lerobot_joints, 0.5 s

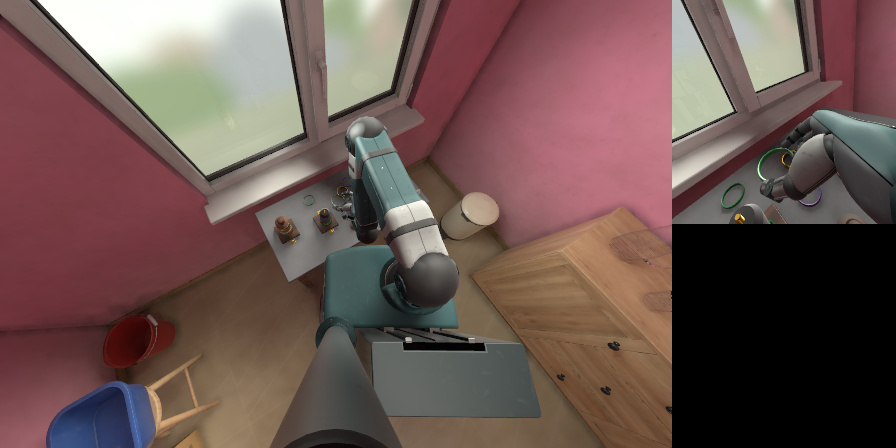R joints -18 82 127 -91 67, 442 161 156, 40 71 -58, 87 -49 0, 36, tips 15 11 124, 15 81 125, 6 44 71. Torso joints 818. Camera -4 174 1023, 36 0 -93, 1 -100 0
{"j1.pos": -17.7, "j2.pos": 81.6, "j3.pos": 126.8, "j4.pos": -91.1, "j5.pos": 66.8, "grip.pos": 38, "thumb_x.pos": 14.9, "thumb_y.pos": 11.2, "thumb_z.pos": 124.5, "index_x.pos": 14.9, "index_y.pos": 81.3, "index_z.pos": 125.5, "middle_x.pos": 6.2, "middle_y.pos": 43.8, "middle_z.pos": 70.8, "t1.pos": 818.0}

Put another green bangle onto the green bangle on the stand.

{"j1.pos": -27.2, "j2.pos": 85.6, "j3.pos": 124.2, "j4.pos": -92.6, "j5.pos": 66.7, "grip.pos": 34, "thumb_x.pos": 14.9, "thumb_y.pos": 14.1, "thumb_z.pos": 124.4, "index_x.pos": 15.4, "index_y.pos": 78.7, "index_z.pos": 125.4, "middle_x.pos": 6.2, "middle_y.pos": 43.8, "middle_z.pos": 70.0, "t1.pos": 818.0}
